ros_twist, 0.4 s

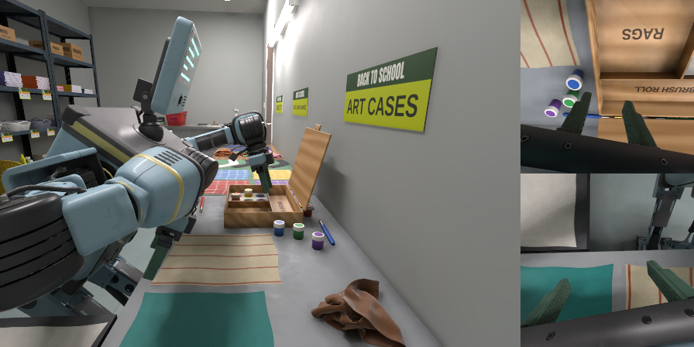R 264 -285 90, -43 -14 -89, -29 96 -1, 110. L 501 96 137, 29 -3 -96, 15 99 1, 46. Base. Camera 502 -790 398, -3 97 -23, 100 3 2

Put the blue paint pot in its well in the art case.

right_twist: {linear: {x: 0.000, y: 0.000, z: 0.000}, angular: {x: 0.00, y: 0.00, z: 0.00}}
right_gripper: {position: 0.110}
left_twist: {linear: {x: 0.070, y: -0.145, z: -0.053}, angular: {x: 0.00, y: 0.00, z: 0.00}}
left_gripper: {position: 0.046}
cmd_vel: {linear: {x: 0.000, y: 0.000}, angular: {z: 0.000}}
